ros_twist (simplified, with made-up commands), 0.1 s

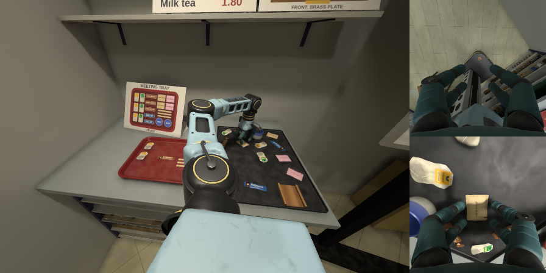R -84 -723 837, 0 0 -100, 79 62 0, 42, tips 19 -29 131, 19 29 131, -19 29 131, -19 -29 131. L 264 288 1070, 0 0 -100, 71 -70 0, 40, tips 19 28 131, 19 -28 131, -19 -28 131, -19 28 131. Base. Head -83 37. Camera 61 -88 1317, 10 -79 -60, -99 -12 0

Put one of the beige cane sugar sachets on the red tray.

right_twist: {linear: {x: 0.000, y: 0.000, z: 0.000}, angular: {x: 0.00, y: 0.00, z: 0.00}}
right_gripper: {position: 0.042}
right_thumb: {thumb_x: 0.000, thumb_y: 0.000, thumb_z: 0.000}
right_index: {index_x: 0.000, index_y: 0.000, index_z: 0.000}
right_middle: {middle_x: 0.000, middle_y: 0.000, middle_z: 0.000}
right_ring: {ring_x: 0.000, ring_y: 0.000, ring_z: 0.000}
left_twist: {linear: {x: 0.000, y: 0.000, z: 0.000}, angular: {x: 0.00, y: 0.00, z: 0.00}}
left_gripper: {position: 0.040}
left_thumb: {thumb_x: 0.000, thumb_y: 0.000, thumb_z: 0.000}
left_index: {index_x: 0.000, index_y: 0.000, index_z: 0.000}
left_middle: {middle_x: 0.000, middle_y: 0.000, middle_z: 0.000}
left_ring: {ring_x: 0.000, ring_y: 0.000, ring_z: 0.000}
cmd_vel: {linear: {x: 0.000, y: 0.000}, angular: {z: 0.00}}
head: {pan: 0.00, tilt: 0.00}
